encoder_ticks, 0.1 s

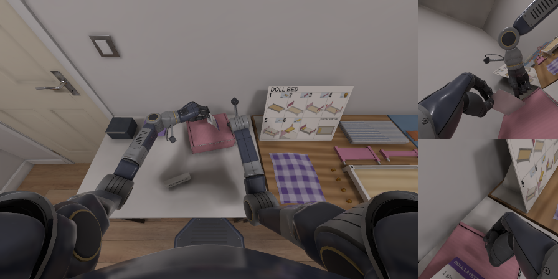R joints -22 25 12 76 -20 -66 96, 616 -112 866, 44 48 -75, 39 -86 -32, 0, tips 21 44 80, 17 48 125, 6 44 74, -10 40 66, -22 39 60. L joints 28 37 -49 59 119 -57 -106, 593 16 964, 40 -69 -60, -8 63 -78, 0, tips 16 -42 122, 23 -55 124, 6 -56 124, -10 -43 56, -22 -42 51. Torso joints 638. Base. Head 0 56. Camera 103 2 1487, 56 0 -83, 0 -100 0
1801,2330,2184,2912,1823,1299,3136,0,21,44,80,17,48,125,6,44,74,-10,40,66,-22,39,60,2371,2468,1493,2714,3402,1401,838,0,16,-42,122,23,-55,124,6,-56,124,-10,-43,56,-22,-42,51,638,0,0,2048,2048,2686

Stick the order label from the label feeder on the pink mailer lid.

1802,2330,2185,2902,1822,1300,3136,0,21,44,81,13,66,128,6,43,75,-10,40,66,-22,39,60,2370,2469,1493,2712,3403,1401,837,0,16,-44,121,23,-54,124,6,-56,123,-10,-43,56,-21,-41,52,638,0,0,2048,2048,2686
